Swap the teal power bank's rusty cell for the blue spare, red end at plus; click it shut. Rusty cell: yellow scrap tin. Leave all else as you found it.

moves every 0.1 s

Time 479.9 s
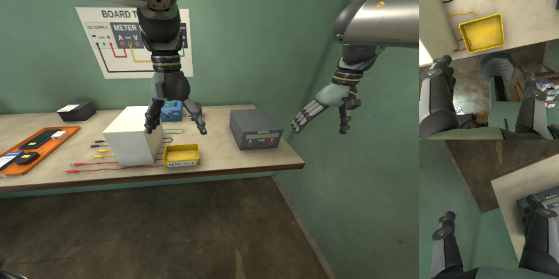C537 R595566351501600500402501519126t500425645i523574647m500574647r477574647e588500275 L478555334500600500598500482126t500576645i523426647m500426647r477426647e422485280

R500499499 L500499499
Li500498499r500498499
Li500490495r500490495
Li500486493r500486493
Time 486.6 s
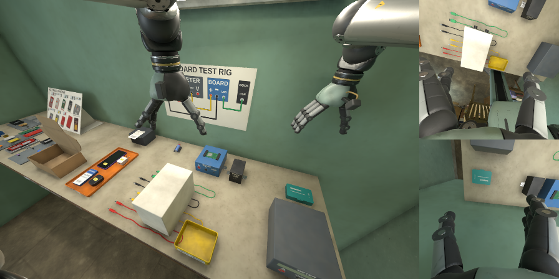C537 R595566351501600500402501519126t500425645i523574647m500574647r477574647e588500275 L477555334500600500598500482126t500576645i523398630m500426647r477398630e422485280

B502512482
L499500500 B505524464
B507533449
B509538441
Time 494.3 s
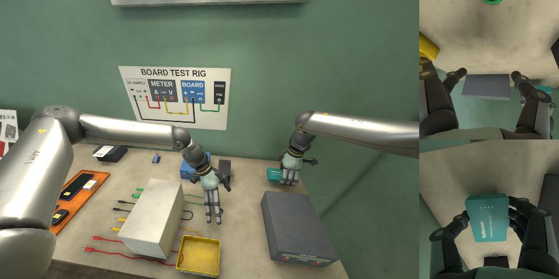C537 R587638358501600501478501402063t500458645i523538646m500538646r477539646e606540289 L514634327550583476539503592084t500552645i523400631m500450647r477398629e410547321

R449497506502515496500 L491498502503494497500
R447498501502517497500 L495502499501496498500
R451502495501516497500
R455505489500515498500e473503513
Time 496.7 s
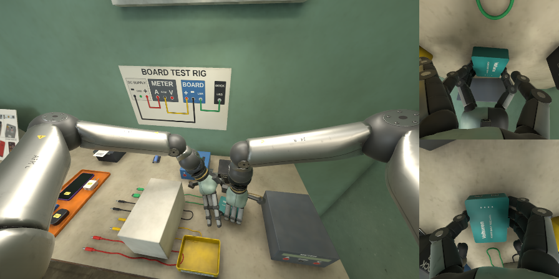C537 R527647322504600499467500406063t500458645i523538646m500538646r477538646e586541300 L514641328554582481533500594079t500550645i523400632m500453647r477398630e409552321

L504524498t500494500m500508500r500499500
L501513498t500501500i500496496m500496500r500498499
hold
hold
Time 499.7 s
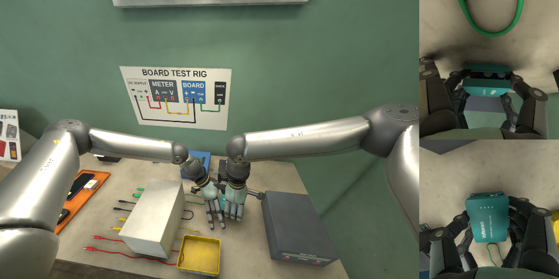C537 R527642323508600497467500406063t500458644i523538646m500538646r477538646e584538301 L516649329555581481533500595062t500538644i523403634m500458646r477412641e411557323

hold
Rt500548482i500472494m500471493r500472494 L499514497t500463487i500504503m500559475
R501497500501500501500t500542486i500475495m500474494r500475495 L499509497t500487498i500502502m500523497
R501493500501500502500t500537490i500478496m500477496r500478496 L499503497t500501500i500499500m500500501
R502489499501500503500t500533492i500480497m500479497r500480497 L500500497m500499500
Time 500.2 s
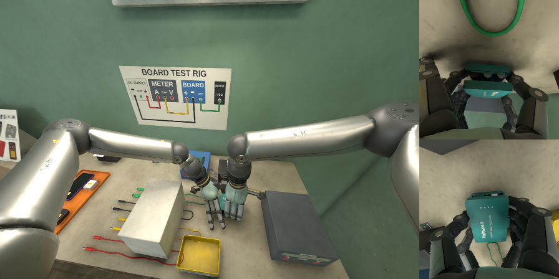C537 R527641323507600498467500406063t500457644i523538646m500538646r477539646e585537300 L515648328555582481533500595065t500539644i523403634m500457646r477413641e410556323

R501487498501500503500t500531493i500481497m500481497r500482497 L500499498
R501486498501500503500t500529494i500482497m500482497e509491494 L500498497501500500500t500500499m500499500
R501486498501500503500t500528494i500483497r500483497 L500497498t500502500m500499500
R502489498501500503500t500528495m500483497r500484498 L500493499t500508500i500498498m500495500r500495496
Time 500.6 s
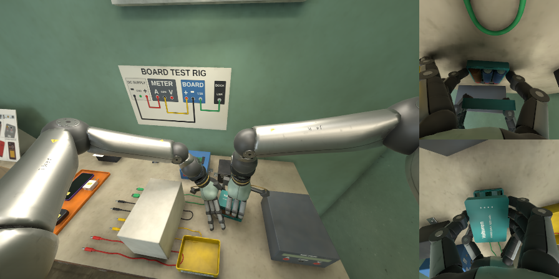C537 R527635322502600500467500406064t500457644i523538646m500538647r477539646e589533296 L515648327554582481533500595069t500541643i523403635m500454646r477413641e410556322

R501493498t500527495i500484498 L499489499t500512501i500496496m500491500r500492494
R501496499501500501500r500485498 L499487499t500510501m500494500r500491493
L498487500t500506501i500493494m500498500r500490492
R500499499t500526496i500485498m500484498 L499491500m500502500r500492494
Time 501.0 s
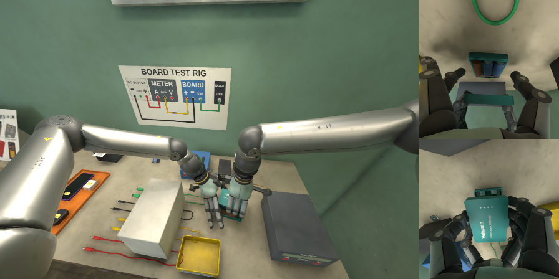C537 R528633322500600501467501406064t500456645i523538647m500538646r477538647e591532295 L515643327554582482532500595086t500551645i523403634m500448646r477404634e408553321

Lr500494495
Rm500485498
Ri500486498r500486498 Li500499499
Lr500497497
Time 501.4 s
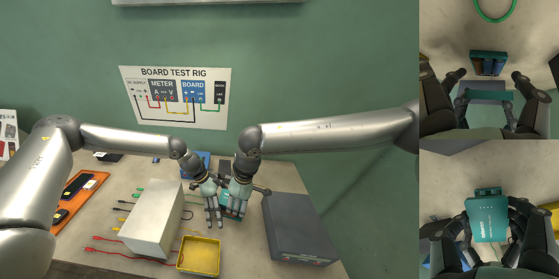C537 R528633322500600501467501406064t500456645i523538647m500538646r477538647e591532295 L515642327554582482532500595085t500552645i523398630m500449646r477400632e408553321

hold
Lr500496496
R501500499 Li500498498
Lr500496496
Lr500496496
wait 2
R508495496500499502500 L501495496497492504500t500497500i500498498m500504500r500497497
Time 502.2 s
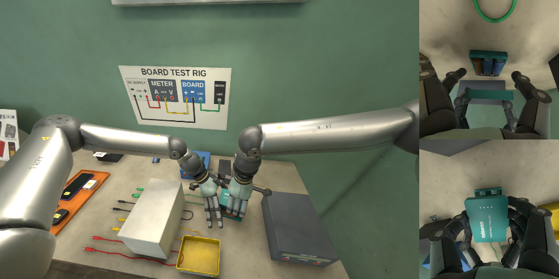C537 R528633322500600500467500406064t500456645i523538647m500538646r477538647e591532295 L515642327554582482531501595085t500552645i523399631m500450646r477400632e408553321

R516490496501497504500 L501491493494481508500t500495500m500506500
R526489504501496506500 L502489487491469512500m500506500e507489502
R529493515500496506500 L501488484488460514500i500498498m500505500e514486504
R514505526497498503500 L500489484489456514500t500498500e520486506
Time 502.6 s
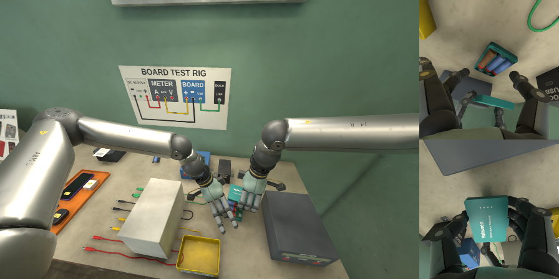C537 R538630327492600501472498404064t500456645i523538647m500538646r477538647e603532289 L515638323545589494480516597074t500548645i523399631m500456646r477401632e411549322

R492517532493501499500 L499493487491456513500t500498500e527484507
R476526530492502497500 L497498489494455513500t500497500
R471526523493502497500 L498500492498457512500t500499500i500498498m500504500
R478520513495501498500 L504503494502459511500t500492500i500500499m500516499r500498499
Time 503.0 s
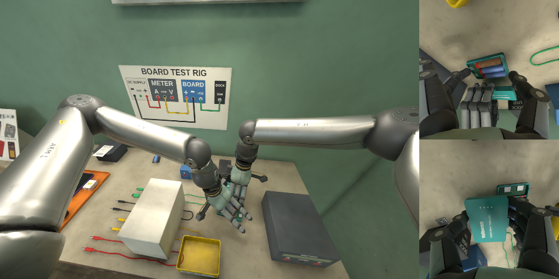C537 R529640337495599489470488405064t500456645i523538647m500538646r477538647e588539298 L514637319526596513423512563069t500546645i523400632m500459646r477401632e427542325

R488512505497500499500 L508507496505462510500t500499500i500498498m500500501r500496497
R497505500 L510508498505472507500t500499500m500495500e556493501
R500502499 L508508500505481505500i500497498e545491497
R500505499 L503505501503490503500m500496500
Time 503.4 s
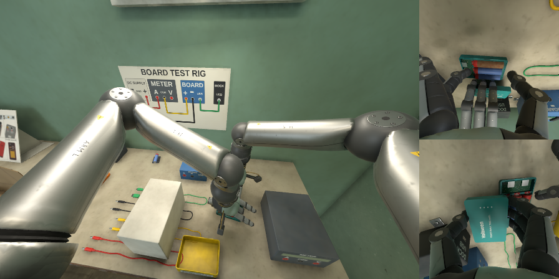C537 R526643339495599487470486406064t500456645i523538647m500538646r477538647e581542302 L517640319509596527405500531068t500544645i523400632m500458646r477399631e449538326

R499509499 Li500496496r500498498
R498509499 Li500497497
R498511499 Li500498498
R499511499
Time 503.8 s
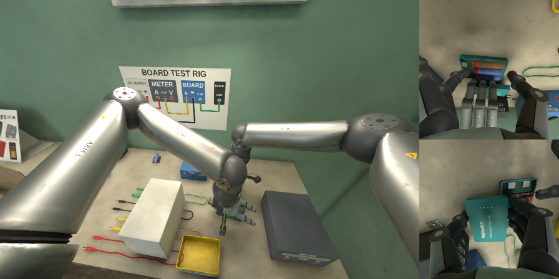C537 R527645339495599486470485406064t500456645i523538646m500538646r477538646e581543303 L517641320508596527405500530069t500544645i523398629m500457647r477399631e452538326

hold
hold
hold
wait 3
L499499500
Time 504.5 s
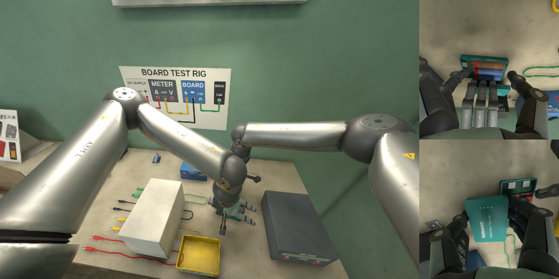C537 R526645339495599485470484406064t500456645i523538646m500538646r477538646e580544303 L517641320508596527405500530069t500544645i523398629m500457647r477399631e452538326

hold
L499500500
hold
hold
L500506501
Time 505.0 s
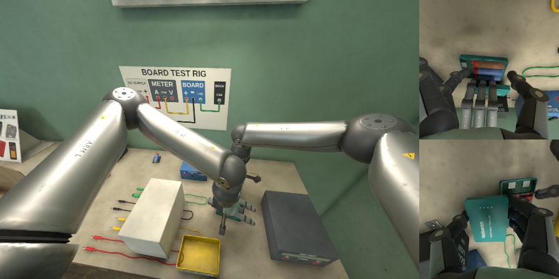C537 R526645339495599485470484406064t500456645i523538646m500538646r477538646e580544303 L517641320508596527405500530069t500544645i523398629m500457647r477399631e452538326

L500512501500501501500
L500512500
L501509500500500501500
L500505499500500501500
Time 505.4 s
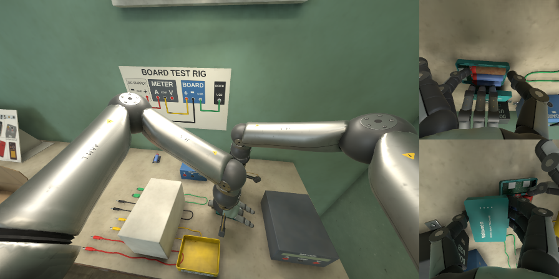C537 R526645339495599485470484406064t500456645i523538646m500538646r477538646e580544303 L517646320507596526405499531069t500544645i523398629m500457647r477399631e453542327

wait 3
Lt500497500m500503500r500498498
Lt500495500m500507500
Lm500501500
L500500500t500497500m500505500r500498498
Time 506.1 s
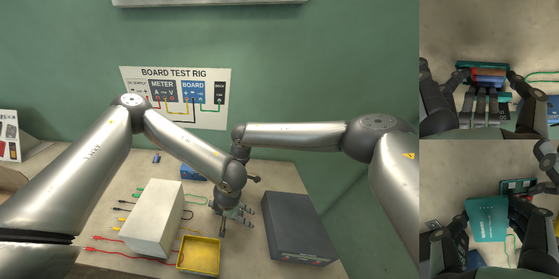C537 R526645339495599485470484406064t500456645i523538646m500538646r477538646e580544303 L517646320507596527405498531065t500542645i523398629m500459647r477399631e454542327

Lt500495499i500503503m500508499r500500499
Lt500494499i500505504m500510499r500501501
Li500505505
Lt500493500m500511499r500500499
L500502500t500492500i500504503m500512499r500501501
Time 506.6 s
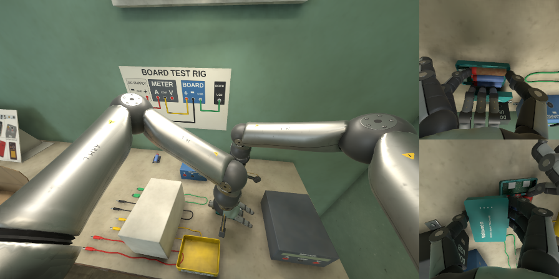C537 R526645339495599485470484406064t500456645i523538646m500538646r477538646e580544303 L517646320507596527405498531061t500540644i523402633m500461646r477402633e454542327

L500504500t500491499i500503502m500514498r500502502
L500505500t500490499i500503502m500515498r500505504
L500506500t500489499i500504503m500517498r500503502
L500507500t500488498i500505503m500518497
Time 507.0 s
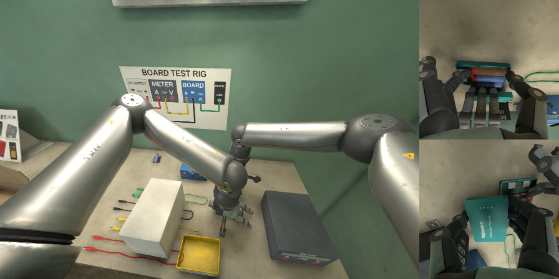C536 R526645340495599485470484406064t500456645i523538646m500538646r477538646e580544303 L517646321507596527405498531060t500540645i523406636m500462646r477405636e454542327

Lt500487498m500519497r500502502
Lt500486498i500504502m500520497r500505503
Lt500485498i500503502m500522496
hold
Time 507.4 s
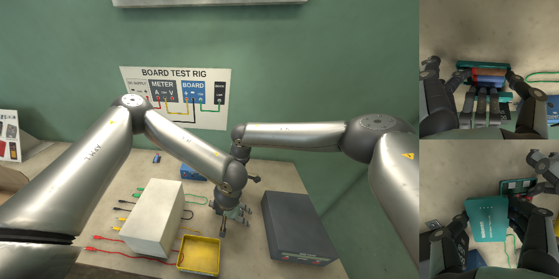C536 R526645340495599485470484406064t500456645i523538646m500538646r477538646e580544303 L517646321507596527405498531060t500539644i523412639m500462646r477410639e454542327

L498506500498500496500t500483497i500503502m500524495r500504503
L498503501496500489500i500503502m500526495r500505503
L497501501495500484500t500482497i500504502m500527494
L497499501494500483500t500481497m500529493e444513500
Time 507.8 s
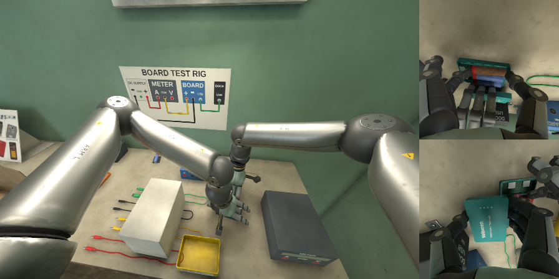C536 R526645340495599485470484406064t500456645i523538646m500538646r477538646e580544303 L516645321519595523405511530059t500539644i523415642m500462646r477415642e442544328

L499500500495500486500i500503502m500530493r500503501
L500501500t500480497i500503501m500531492r500504502
Lt500479496i500503502m500532491r500504502
hold
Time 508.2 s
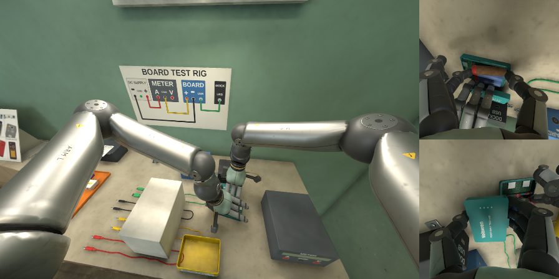C537 R527644339495599485470484406064t500456645i523538646m500538646r477538646e581543303 L516644321529594520407523530059t500539644i523419644m500462646r477419644e431546328

Lt500478496i500503501m500533491r500503501
Lt500483497i500502501m500526494
L501502499t500486499i500502501m500522496r500502501
L501502499500500500500t500488499m500518497
L501501499t500490500m500516498
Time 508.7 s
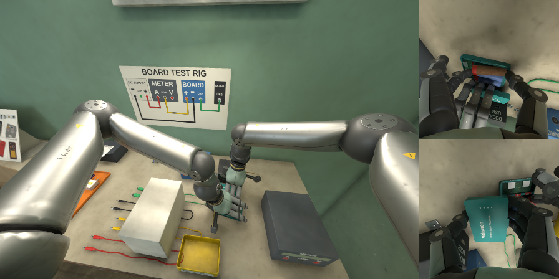C537 R527644339495599485470484406064t500456645i523538646m500538646r477538646e580543303 L516644321529594520407523530059t500539644i523421645m500462646r477422645e432546328

L501500499500501501500t500491499m500514498
L501498499500501503500t500491499m500513498
L502496499501500504500t500492499m500512498
L503495499502500504500m500511499
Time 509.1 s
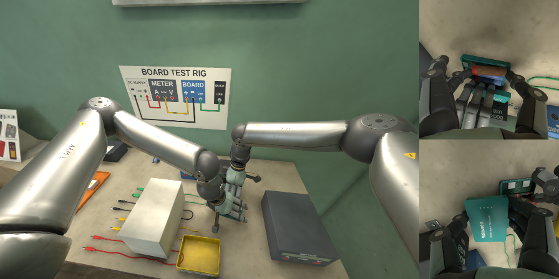C537 R526644339495599485470484406064t500456645i523538646m500538646r477538646e580543303 L516643321525595521406518530060t500540645i523422645m500462646r477422645e435544327

L505496498501500503500
L508498497t500493500i500500499m500510499r500499500
L510500497i500499499r500499499
L511502496500500498500i500498499r500498499
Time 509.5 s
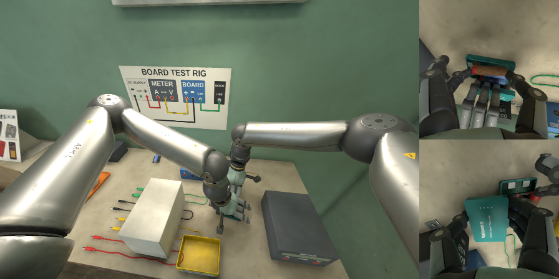C537 R526644339495599485470484406064t500456645i523538646m500538646r477538646e580543303 L519642320523595521406516530061t500540645i523422645m500462646r477422645e441543328

L509505497499500497500
L504509499499500496500t500493499i500498499m500510499r500498499
L500508500499500497500
L499504500i500498499r500498499
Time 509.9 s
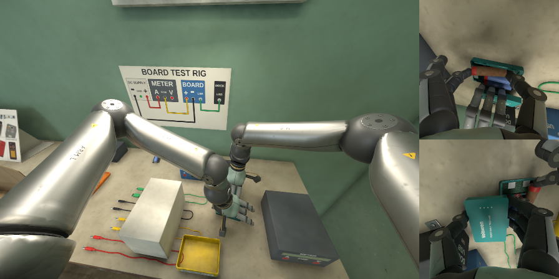C537 R526644339495599485470484406064t500456645i523538646m500538646r477538646e580543303 L522645319527594520407520530060t500540645i523420644m500461646r477420644e440546328

hold
hold
hold
L500495499t500491499m500515498
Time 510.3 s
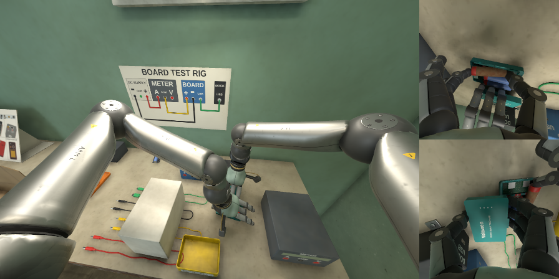C537 R526644339495599485470484406064t500456645i523538646m500538646r477538646e580543303 L522645319527594520407521530060t500539645i523419643m500461646r477419643e439546328

L500488499t500490498i500501501m500517497r500501501
L501482500t500489498i500502501r500502501
L500480499i500503501r500503501e497484497
L496484495498502503500r500503501e499485497
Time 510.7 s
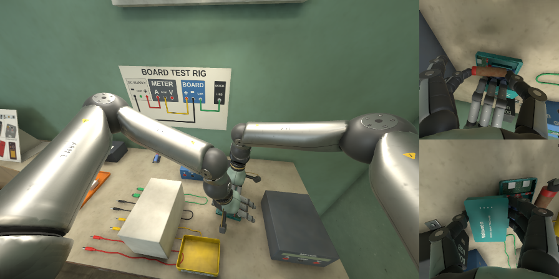C537 R526644339495599485470484406064t500456645i523538646m500538646r477538646e580543303 L521637318527594520407520530060t500539645i523421644m500462646r477421644e439542327

L490491489495504506500e501489497
L483495480492506510500
L477496473489508512500
L474497469488509513500
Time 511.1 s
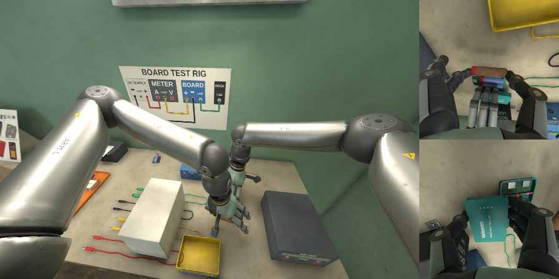C537 R526644339495599485470484406064t500456645i523538646m500538646r477538646e580543303 L513636309514599505408511538060t500539645i523422645m500461646r477422645e439537326

L473497469488508513500
L473497469487508513500
L473496468486509513500e504496499
L474496468486509512500e503496500
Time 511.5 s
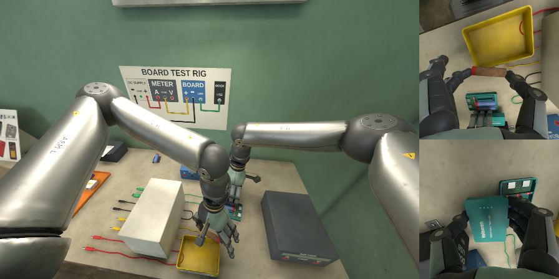C537 R526644339495599485470484406064t500456645i523538646m500538646r477538646e580543303 L501634295495599485412502548060t500539645i523422645m500461646r477422645e440535326

L475496471487508511500
L481499477489507509500
L487502484491505506500
L494502492495502503500
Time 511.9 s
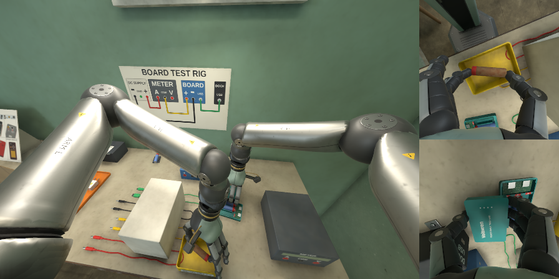C537 R526645339495599485470484406064t500456645i523538646m500538646r477538646e580544303 L493634286482594472417500555060t500539645i523422645m500461646r477422645e441536326

hold
L500500500500500501500
hold
L500502500
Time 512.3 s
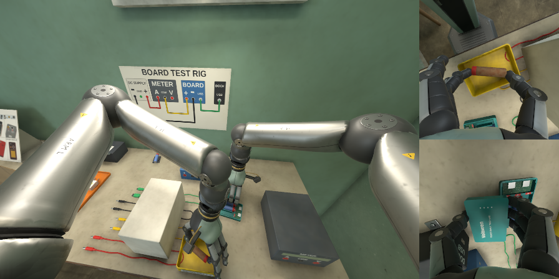C537 R526645339495599485470484406064t500456645i523538646m500538646r477538646e580544303 L493634286481594472417500555060t500539645i523422645m500461646r477422645e442537326

L500513501
L500524501
L501526500
L501522499
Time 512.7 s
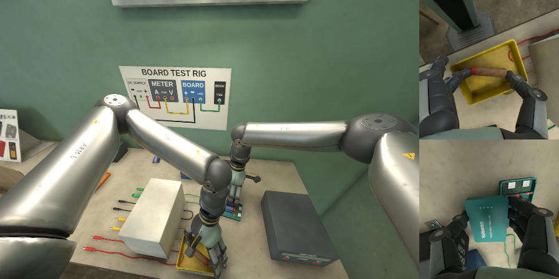C537 R526645339495599485470484406064t500456645i523538646m500538646r477538646e580544303 L493643286481594471417500555060t500539645i523422645m500461646r477422645e444543328

L500513499
L500504500
L500500500
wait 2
L500500500t500495499m500509499
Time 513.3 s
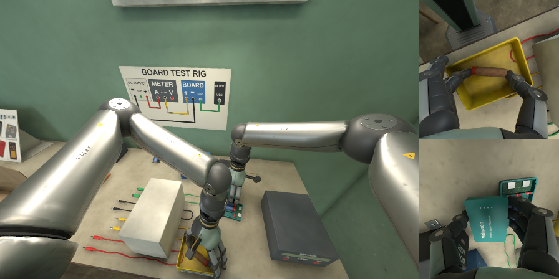C537 R526645339495599485470484406064t500456645i523538646m500538646r477538646e580544303 L493646286481594472417500555060t500539645i523422645m500461646r477422645e445545328

L500501500t500501500m500501500
Lm500499500
hold
Lt500501500m500499500
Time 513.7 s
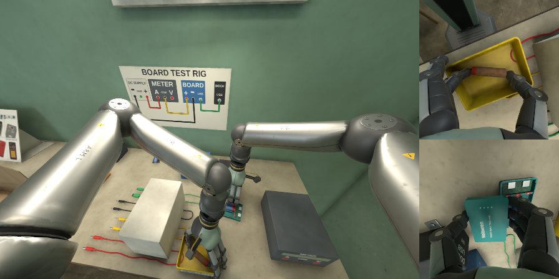C537 R526645339495599485470484406064t500456645i523538646m500538646r477538646e580544303 L493646286481594472417500555063t500541645i523422645m500460646r477422645e445546328

Lm500499500
Lt500504501m500496500
L500498500m500497500
L500491500t500505501i500493497m500496500r500493497
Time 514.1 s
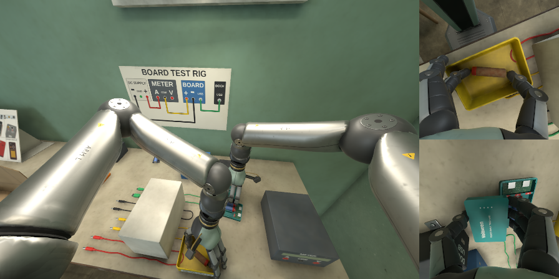C537 R526645339495599485470484406064t500456645i523538646m500538646r477538646e580544303 L493645286481594472417500555069t500544645i523421644m500457646r477422645e445545328

L500483500t500507500i500485492m500494500r500487493e497486497
L501476500t500508500i500484490r500486492e496481496
L501473501500501500500i500487491m500496500r500487491e495480495
L502476506499503499500t500504499i500489492r500488491e494476494
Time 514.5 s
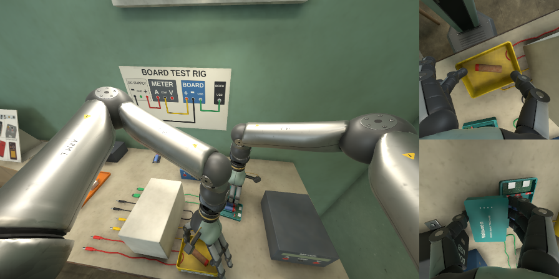C537 R526644339495599485470484406064t500456645i523538646m500538646r477538646e580543303 L493635286481594472417500556083t500551646i523404634m500451647r477406636e443538327

L503480515499505497500t500501499r500491493e494472491
L505481528499508495500t500499499i500496496r500494495e491475491
L505478539499510493500e485481492
L502478544499511493500i500499499e483484493
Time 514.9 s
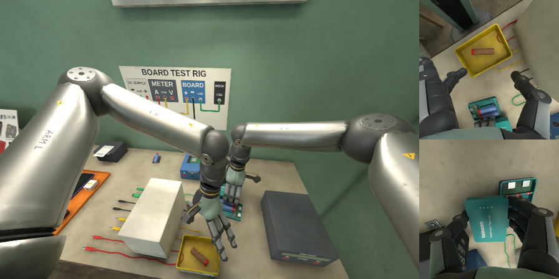C537 R526645339495599485470484406064t500456645i523538646m500538646r477538646e580544303 L495626300486595472425508566083t500551645i523401632m500451647r477398630e438527323

L500479546499511493500i500498498e487486493
L497481547500511493500e489486492
L493483546501510493500i500496496r500499500e490487492
L490485546501510493500i500496496
